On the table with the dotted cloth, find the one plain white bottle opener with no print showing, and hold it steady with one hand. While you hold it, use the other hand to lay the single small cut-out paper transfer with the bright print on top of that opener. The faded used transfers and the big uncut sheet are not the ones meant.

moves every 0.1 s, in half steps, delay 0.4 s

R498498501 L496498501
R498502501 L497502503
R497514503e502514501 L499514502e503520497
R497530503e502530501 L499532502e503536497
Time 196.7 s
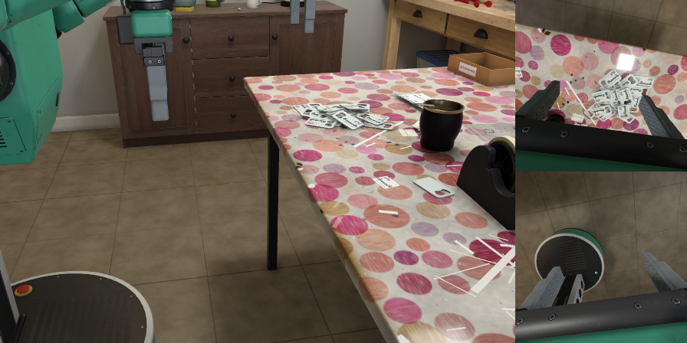C527 R465557412499600500518500402110e423519331 L524551529499600500481500598110e447507580

R499544502e502542501 L498546501e503546497
R498550501e502546499 L498550501e504548499
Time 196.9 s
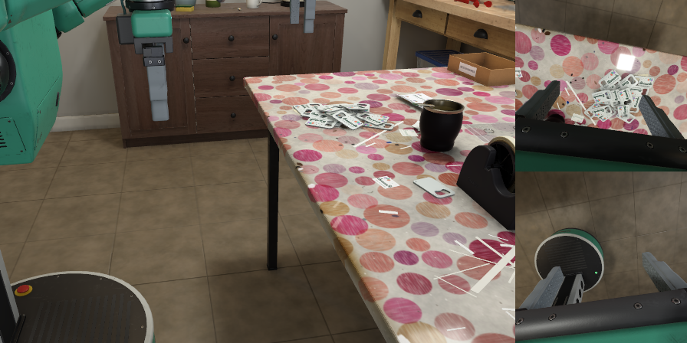C527 R465557412499600500518500402110e423519331 L524551529499600500481500598110e447507580

R496544501e502544499 L496544501e504546499
R498536501e502538501 L497536503e501542498
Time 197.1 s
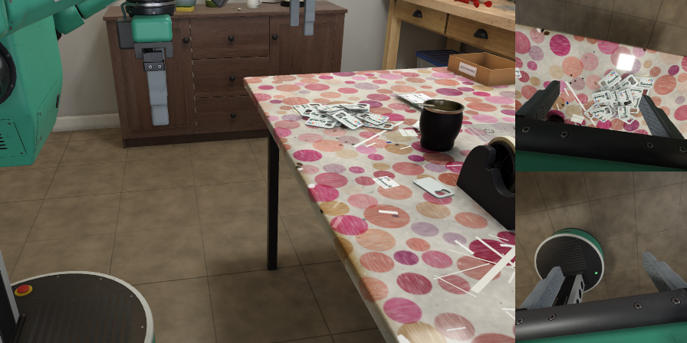C527 R465561412499600500518500402110e423522331 L524554529499600500481500598110e447511580

R499538502e502538501 L497538503e501544498
R499540502e502540501 L499540502e503546497
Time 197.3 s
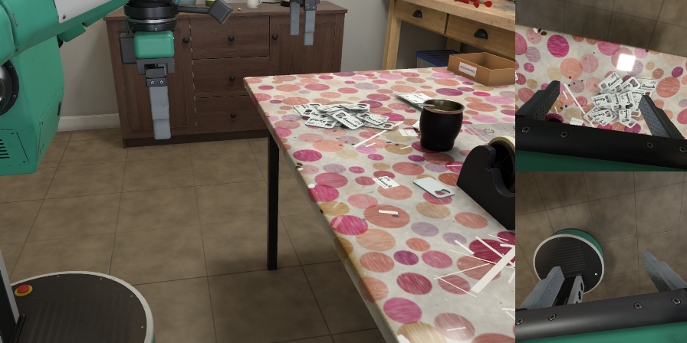C527 R465567412499600500518500402110e423527331 L524560529499600500481500598110e447516580

R498540501e502540501 L498540501e503544497
R498536501e502538501 L498536501e503542497
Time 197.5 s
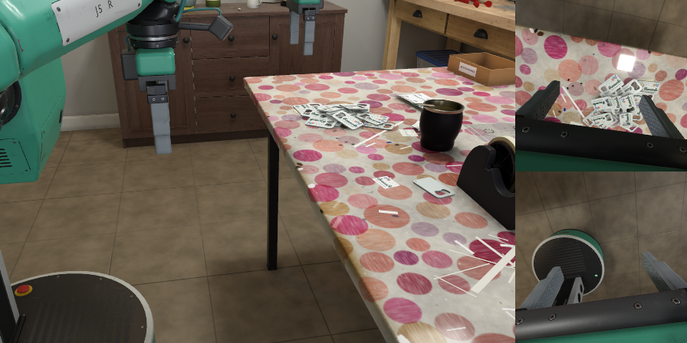C527 R465571412499600500518500402110e423532331 L524564529499600500481500598110e447520580

R496530501e501534502 L496530501e501538496
R497516503e501526504 L496518501e500530494
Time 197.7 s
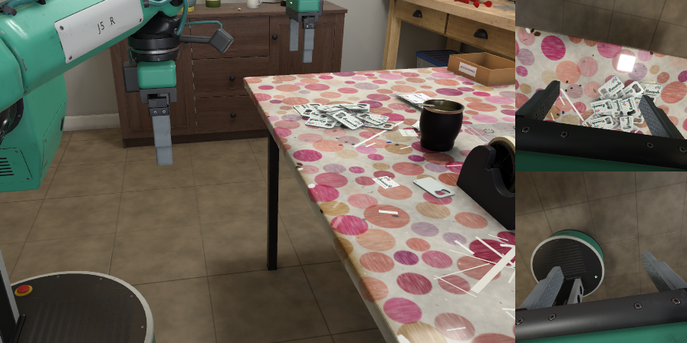C527 R465576412499600500518500402110e423536331 L524569529499600500481500598110e447525580

hold
R498498501
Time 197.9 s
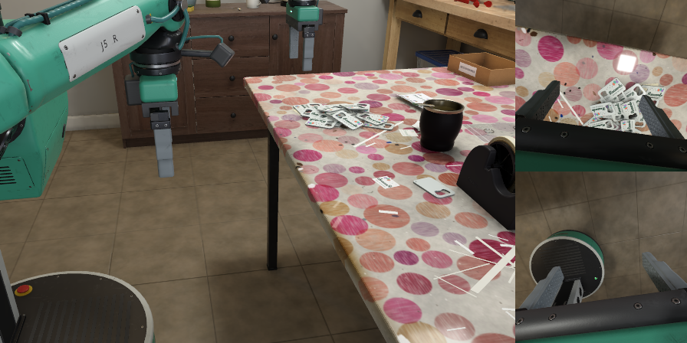C527 R465580412499600500518500402110e423540331 L524573529499600500481500598110e447529580

hold
hold
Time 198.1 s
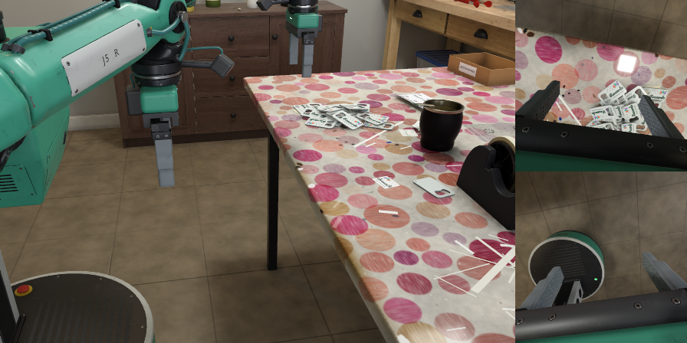C527 R465582412499600500518500402110e423544331 L524576529499600500481500598110e447532580

L499500502
R511500509499500498494 L501500498498496499500
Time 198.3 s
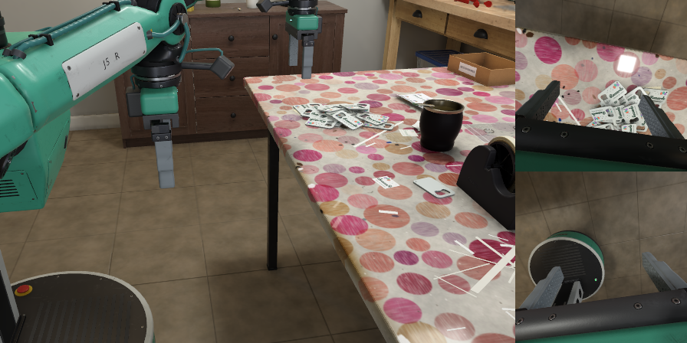C527 R465582412499600500518500402110e423544331 L524576529499600500481500598110e447533580

R533502520501498496500 L505504488494488495500
R557506533503496495489 L508508479491478492500
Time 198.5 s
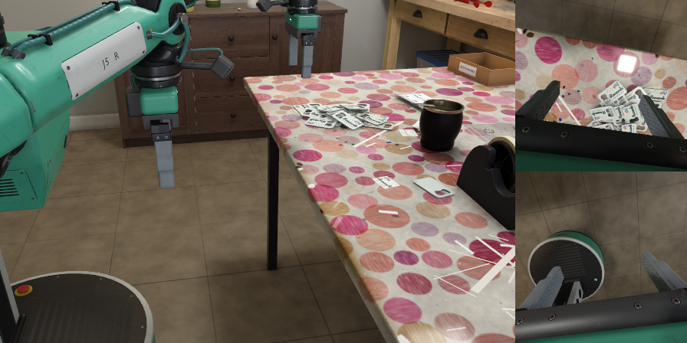C527 R465582412499600500518500402110e423544331 L524576529499600500481500598110e447532580

R579508544502494493500e547458541 L511510474489470491500
R591510549502494491489e556456550 L514512469485466490497
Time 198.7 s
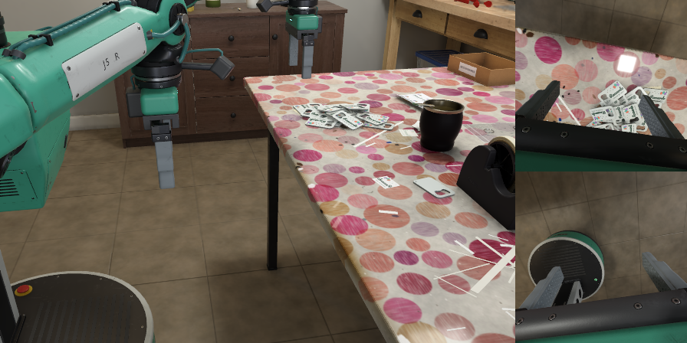C527 R466582412499600500518500402104e424543332 L524576529500600500480500598110e447533580

R593508550504492491500e559464552 L514512469483468490500
R594510552504492491490e559470554 L513510467483468492500
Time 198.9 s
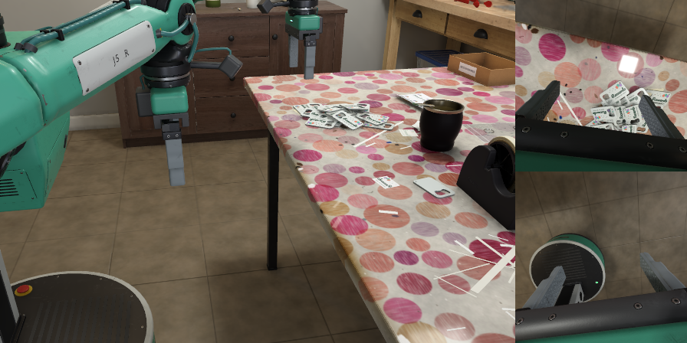C527 R472583415501600501519500402093e428541334 L525577526503600497473504596110e447533580

R594510552504494491500e560476558 L513510467483466492500
R594510552504494491489e558482558 L515512466483466492500
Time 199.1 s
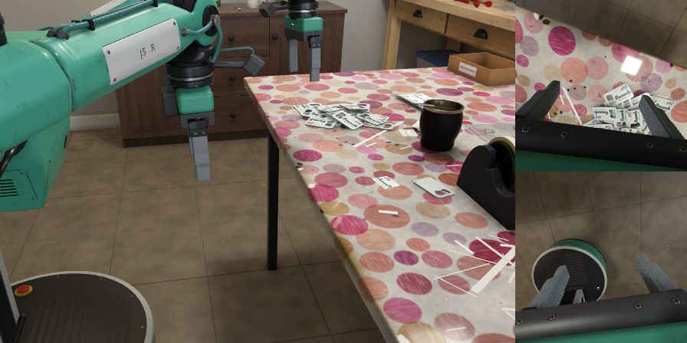C527 R479584419503600501521500402084e430538337 L527578524506600494464508593110e447533580

R596508551503494489500e559486560 L515512466481466493500
R593508550503494489489e557492561 L513512467480468495497
